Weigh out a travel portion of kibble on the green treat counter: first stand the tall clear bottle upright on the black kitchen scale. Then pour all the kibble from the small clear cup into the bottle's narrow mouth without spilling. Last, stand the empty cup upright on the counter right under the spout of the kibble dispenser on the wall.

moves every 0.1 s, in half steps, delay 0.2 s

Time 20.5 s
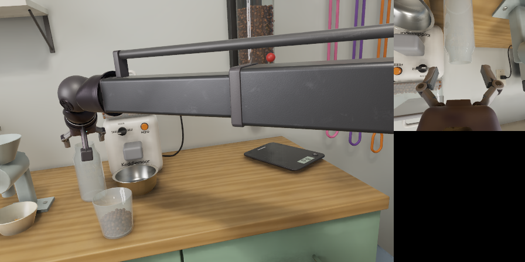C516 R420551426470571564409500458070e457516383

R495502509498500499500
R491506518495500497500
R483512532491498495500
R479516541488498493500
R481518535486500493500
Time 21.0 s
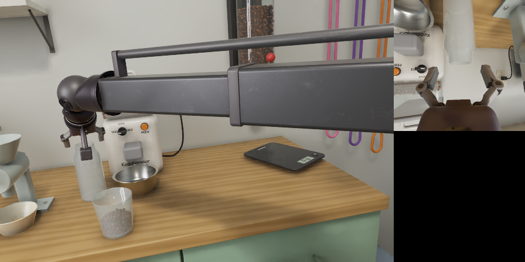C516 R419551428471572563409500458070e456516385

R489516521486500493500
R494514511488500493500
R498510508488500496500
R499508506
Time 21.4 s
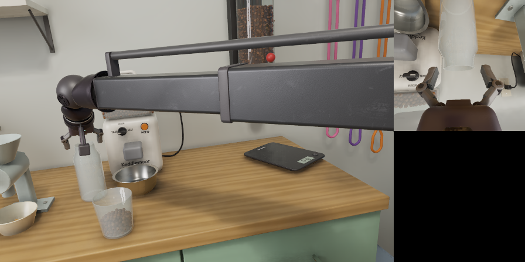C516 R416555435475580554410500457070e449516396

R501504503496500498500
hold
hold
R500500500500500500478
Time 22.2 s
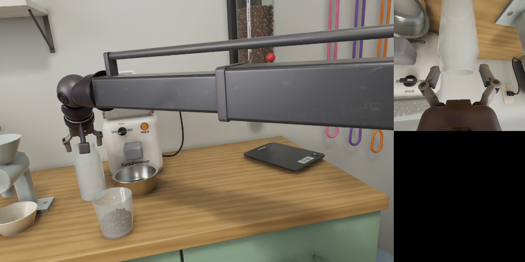C516 R415557436476583550410500457062e449516398

hold
R499500502500500500492
hold
hold
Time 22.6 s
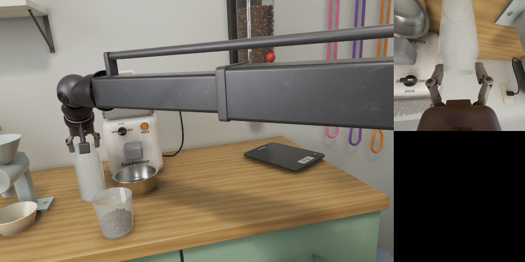C516 R415557436476583550410500457052e449516398

hold
hold
R500500500500500500504
hold
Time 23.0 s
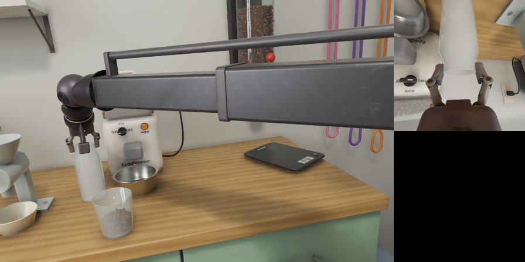C516 R415557436476583550410500457052e449516398

hold
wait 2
R499496502
R499484502e499484502
R502466501e500468500
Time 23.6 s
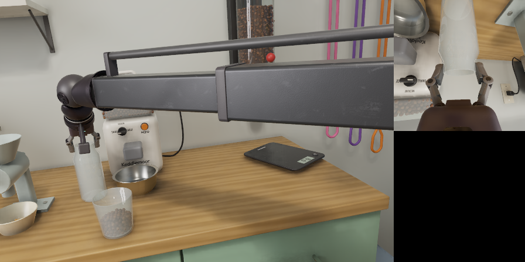C516 R415557436476583550410500457052e449516398

R503452499e503458499
R502442501e503454495
R500442500e503456495
R500444500e501456498
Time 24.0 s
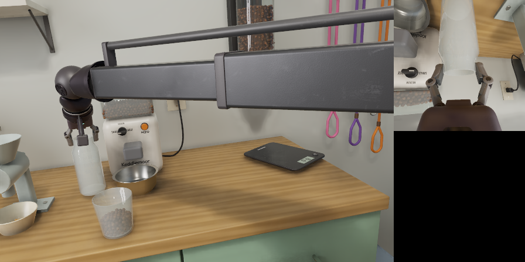C516 R415550436476583550410500457052e449510398

R500448500e500456500
R500456500e498456504
R502472501e497470505
hold
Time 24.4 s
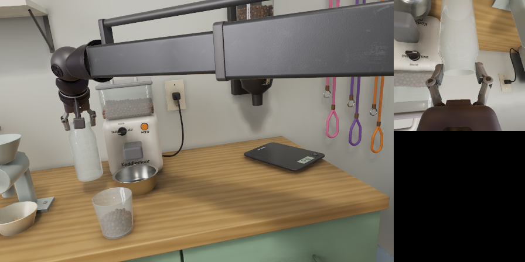C516 R415540436476582551410500457052e449500398

hold
hold
R500500500
hold
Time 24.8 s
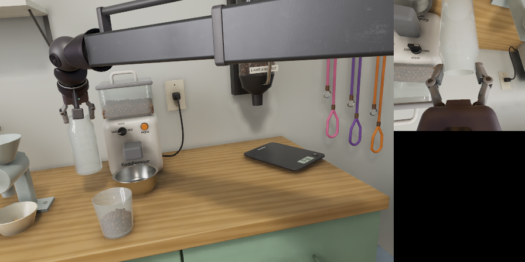C516 R415537436476583550410500457052e449496398

R504500493500502500500
R512500481500504500500
R534498466500508500500
R562498456499510502500
R586498457499510502500
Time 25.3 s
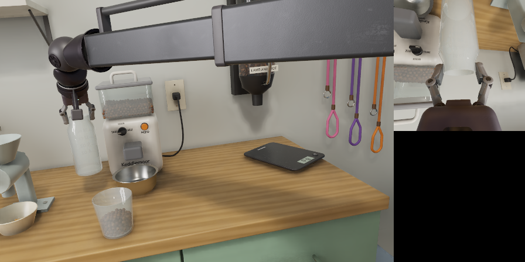C516 R416537434477583550409500458052e449496396

R601498472500508500500
R610500488
R611500500500502500500
R610500506500502500500
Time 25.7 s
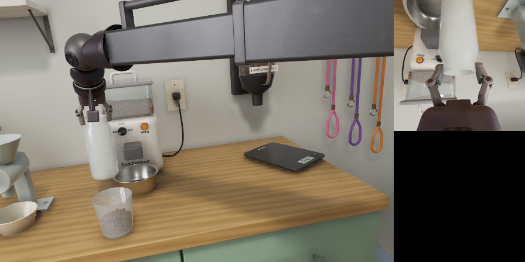C516 R433536426480583552406499465052e465496387

R610500510
R608500514
R609500517
R608500518
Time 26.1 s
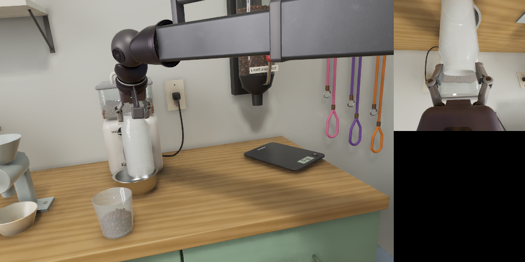C516 R460537427481583552406499466052e493496387

R608500523500498500500
R609500526
R606500526
R605500528
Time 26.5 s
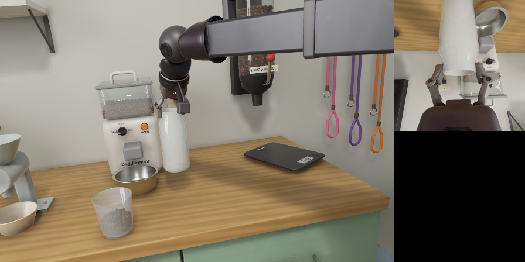C516 R480537430480583552406499465052e510496389

R606500531501498498500
R604500534
R603500536
R602500538500500500500
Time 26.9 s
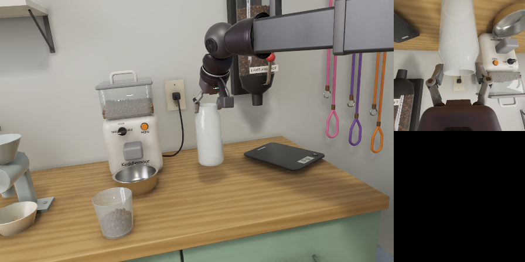C516 R504537436480583552407499464052e531496392

R601500540
R602500542
R600500546
R598500550
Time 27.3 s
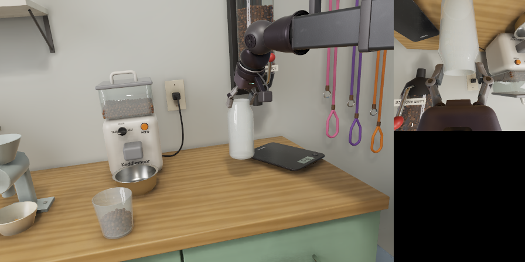C516 R526537444479583551407499464052e551496398

R595500555
R590500561
R586500568500502500500
R574500573500506500500
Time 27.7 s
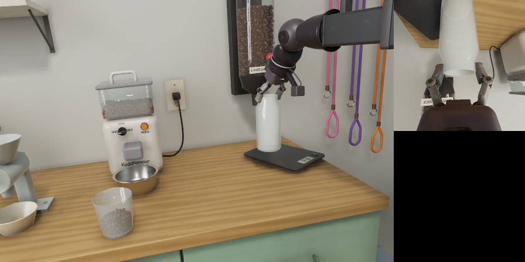C516 R547537454479583551407499464052e569496407

R559500576500508500500
R545500573501506498500
R529498561500506500500
R518498543
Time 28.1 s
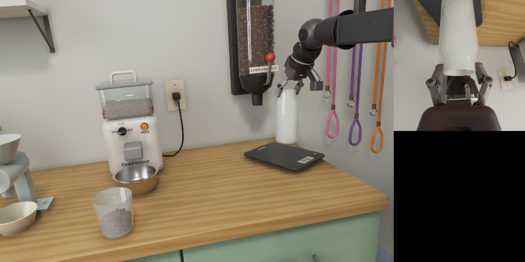C516 R564537470481583552406499467052e582496421

R512500529500504500500
R507500517
hold
hold
